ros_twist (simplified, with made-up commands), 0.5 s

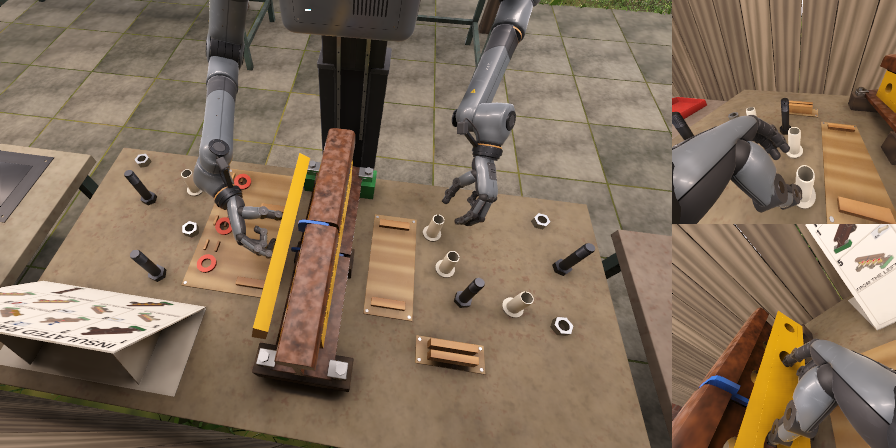R 493 -98 121, 4 97 -23, 98 -9 -20, 53, tips 8 0 123, 28 95 126, 6 44 67, -14 55 109. L 345 305 100, 29 -47 -83, -86 -51 -1, 48, tips 17 -15 123, 26 -79 125, 6 -79 125, -13 -40 67. Base. Camera 840 87 795, -51 -8 -86, -15 99 0

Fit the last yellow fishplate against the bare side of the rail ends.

right_twist: {linear: {x: -0.004, y: 0.067, z: -0.010}, angular: {x: 0.07, y: 0.02, z: -0.02}}
right_gripper: {position: 0.039}
right_thumb: {thumb_x: 0.000, thumb_y: 0.000, thumb_z: 0.000}
right_index: {index_x: 0.000, index_y: 0.000, index_z: 0.000}
right_middle: {middle_x: 0.000, middle_y: 0.000, middle_z: 0.000}
right_ring: {ring_x: 0.000, ring_y: 0.000, ring_z: 0.000}
left_twist: {linear: {x: 0.000, y: 0.000, z: 0.000}, angular: {x: 0.00, y: 0.00, z: 0.00}}
left_gripper: {position: 0.048}
left_thumb: {thumb_x: 0.000, thumb_y: 0.000, thumb_z: 0.000}
left_index: {index_x: 0.000, index_y: 0.000, index_z: 0.000}
left_middle: {middle_x: 0.000, middle_y: 0.000, middle_z: 0.000}
left_ring: {ring_x: 0.000, ring_y: 0.000, ring_z: 0.000}
cmd_vel: {linear: {x: 0.000, y: 0.000}, angular: {z: 0.000}}
